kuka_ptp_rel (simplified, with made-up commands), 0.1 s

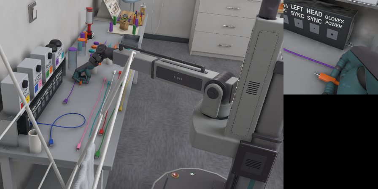R joints 18 86 246 45 -73 -35, 806 -87 -4, -16 46 -87, 95 32 -1, 0, tips 18 35 102, 19 58 101, 6 35 83, -9 30 76, -17 31 67. Torso joints 494. Base. Camera 61 1417 874, 22 -85 -48, -95 -30 10

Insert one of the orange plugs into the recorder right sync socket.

GRIP(7.6)
SET_thumb({thumb_x -0.7, thumb_y -1.5, thumb_z 1.0})
SET_index({index_x 0.0, index_y 1.9, index_z 1.0})
